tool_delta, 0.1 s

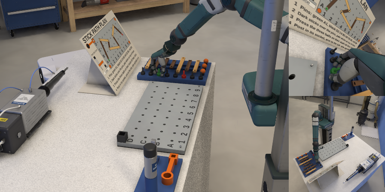R 40 835 1714, 0 100 0, -67 0 74, 26, tips 15 26 125, 24 67 125, 6 67 125. Base. Camera 1774, -2 49 87, 100 4 0

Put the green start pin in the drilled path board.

R500500500500500500498t500503499i500499500m500498500 B500500500
